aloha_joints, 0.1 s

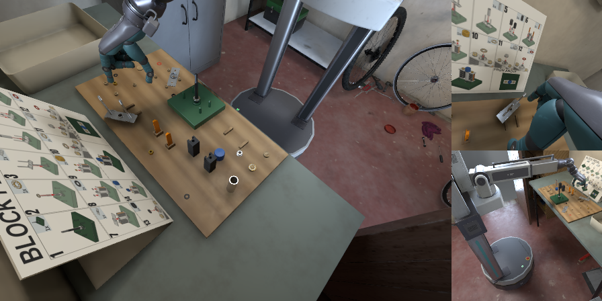R joints 16 86 177 -17 -56 43, 770 -237 955, 5 11 -99, 63 -77 -6, 46, tips 15 4 122, 16 94 121, 7 36 86, -8 31 77, -18 32 69. Torso joints 705. Base. Camera 989 154 1325, -46 -21 -86, -57 82 11
[0.283, 1.501, 0.177, -0.301, -0.973, 0.742, 0.49, 0.015, 0.004, 0.122, 0.016, 0.094, 0.121, 0.007, 0.036, 0.086, -0.008, 0.031, 0.077, -0.018, 0.032, 0.069, 0.705, 0.000, 0.000, 0.000]

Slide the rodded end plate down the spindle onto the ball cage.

[0.268, 1.499, 0.222, -0.416, -1.075, 0.890, 0.50, 0.015, 0.002, 0.122, 0.016, 0.095, 0.121, 0.006, 0.036, 0.087, -0.008, 0.031, 0.077, -0.018, 0.032, 0.070, 0.705, 0.000, 0.000, 0.000]
